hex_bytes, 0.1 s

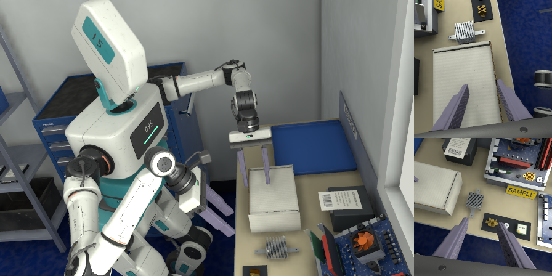R -71 755 701, 50 87 0, 1 0 -100, 60. L 19 836 931, 1 91 -41, -100 4 7, 58. Base. Camera 946, -10 57 82, 99 17 0

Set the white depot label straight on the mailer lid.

8008008008008008008888467738098BD7B3832D01800800800
